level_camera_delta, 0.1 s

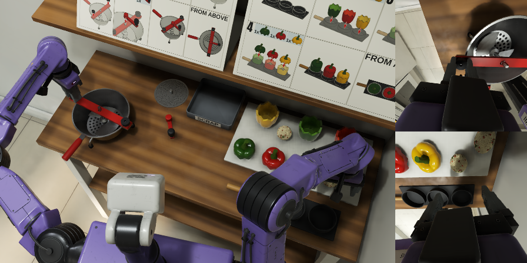R 328 1160 478, 0 100 0, 97 0 -22, 94. L -445 1151 803, -1 100 0, 77 1 -64, 25. Base. Camera 1268, -4 87 50, 100 4 0

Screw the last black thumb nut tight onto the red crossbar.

R501500500 L501500499500575500475 B500500500
